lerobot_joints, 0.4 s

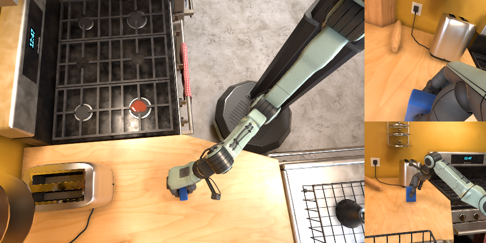R joints 4 30 94 -14 -84 50, 773 -66 49, 27 22 -94, 64 -77 0, 13, tips 19 31 149, 31 63 151, 9 65 150, -13 49 79. Torso joints 649. Camera 755 -66 1009, -20 -18 -96, -65 76 0
{"j1.pos": 3.6, "j2.pos": 29.7, "j3.pos": 94.0, "j4.pos": -14.3, "j5.pos": -84.5, "j6.pos": 50.1, "grip.pos": 12, "thumb_x.pos": 19.3, "thumb_y.pos": 31.4, "thumb_z.pos": 149.0, "index_x.pos": 31.3, "index_y.pos": 62.7, "index_z.pos": 150.6, "middle_x.pos": 8.6, "middle_y.pos": 64.9, "middle_z.pos": 150.5, "ring_x.pos": -13.2, "ring_y.pos": 48.5, "ring_z.pos": 79.4, "t1.pos": 649.3}

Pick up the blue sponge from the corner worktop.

{"j1.pos": 6.6, "j2.pos": 30.7, "j3.pos": 100.0, "j4.pos": -13.9, "j5.pos": -90.9, "j6.pos": 48.0, "grip.pos": 0, "thumb_x.pos": 21.3, "thumb_y.pos": 57.2, "thumb_z.pos": 142.3, "index_x.pos": 27.6, "index_y.pos": 49.7, "index_z.pos": 146.0, "middle_x.pos": 7.6, "middle_y.pos": 53.2, "middle_z.pos": 145.1, "ring_x.pos": -13.2, "ring_y.pos": 48.6, "ring_z.pos": 74.1, "t1.pos": 649.3}
